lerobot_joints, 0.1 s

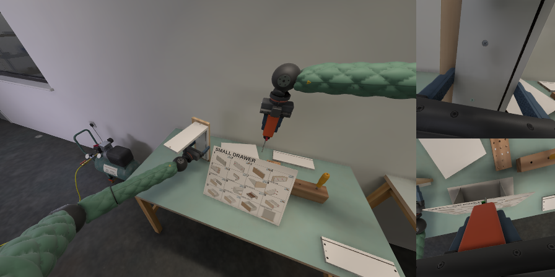R joints 115 57 -111 120 -79 83 81, 670 -269 444, 1 0 -100, -36 -93 0, 42. L joints 39 35 -64 93 -59 -16 -71, 892 39 155, 82 -58 0, -58 -82 0, 100. Torso joints 831. Base. Camera 152 -2 801, 78 0 -63, 0 -100 0
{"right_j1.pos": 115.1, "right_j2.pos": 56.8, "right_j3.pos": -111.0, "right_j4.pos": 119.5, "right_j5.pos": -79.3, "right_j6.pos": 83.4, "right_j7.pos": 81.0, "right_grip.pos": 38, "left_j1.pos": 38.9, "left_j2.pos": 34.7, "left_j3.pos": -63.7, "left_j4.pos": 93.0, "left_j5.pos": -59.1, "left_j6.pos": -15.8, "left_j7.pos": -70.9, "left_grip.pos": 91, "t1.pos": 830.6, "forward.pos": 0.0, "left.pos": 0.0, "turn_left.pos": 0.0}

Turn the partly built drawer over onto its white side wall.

{"right_j1.pos": 113.3, "right_j2.pos": 61.5, "right_j3.pos": -112.4, "right_j4.pos": 120.2, "right_j5.pos": -82.6, "right_j6.pos": 82.8, "right_j7.pos": 77.5, "right_grip.pos": 29, "left_j1.pos": 38.7, "left_j2.pos": 34.6, "left_j3.pos": -63.5, "left_j4.pos": 92.9, "left_j5.pos": -59.4, "left_j6.pos": -15.8, "left_j7.pos": -70.9, "left_grip.pos": 82, "t1.pos": 832.6, "forward.pos": 0.0, "left.pos": 0.0, "turn_left.pos": 0.0}
